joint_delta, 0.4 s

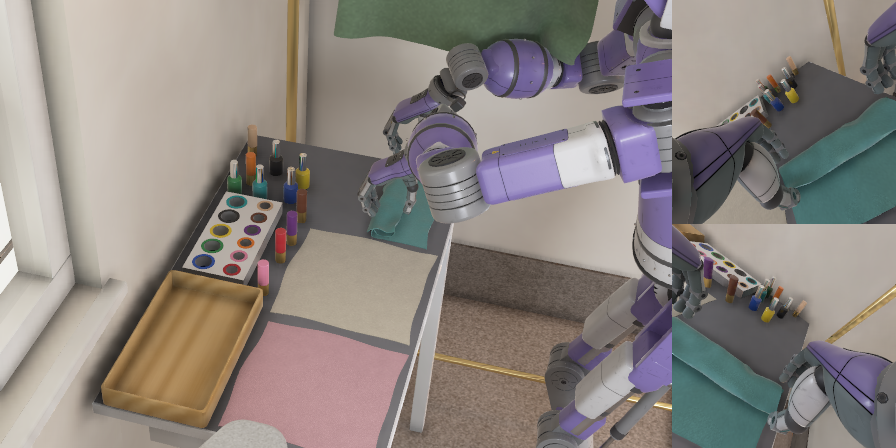R joints 32 40 -28 109 25 -73 34, 465 -224 61, -8 0 -100, 100 1 -8, 45, tips 15 17 124, 21 77 126, 4 77 125, -13 78 121. L joints 86 17 -102 96 34 -74 93, 463 -29 60, -9 0 -100, -100 -1 9, 45, tips 15 -17 124, 21 -77 126, 4 -77 125, -12 -78 122. Torso joints 495. Base. Camera 205 1520 1281, 18 -76 -63, -96 -26 4

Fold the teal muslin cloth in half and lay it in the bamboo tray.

R498508498512527471493489t500505500i500493500m500495500r500492500 L495496506508526491489489t500494500i500507500m500504501r500508500 B500500500
